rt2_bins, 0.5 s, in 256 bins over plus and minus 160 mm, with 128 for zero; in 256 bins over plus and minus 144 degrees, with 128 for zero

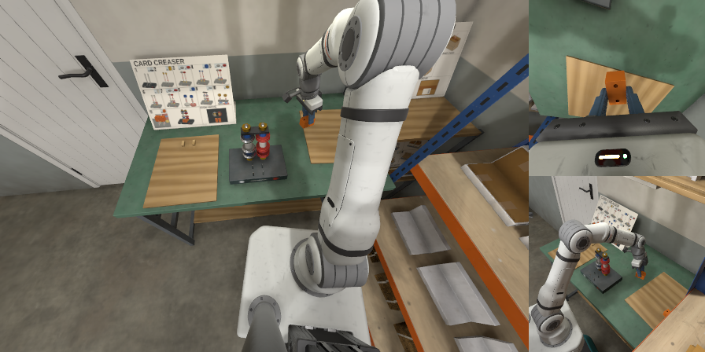R 608 26 142, 10 -19 -98, 87 50 -1, 32. Base. Camera -7 156 646, 52 5 -85, 9 -100 0

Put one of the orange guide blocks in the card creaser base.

0 63 150 145 128 128 146 255 128 128 128
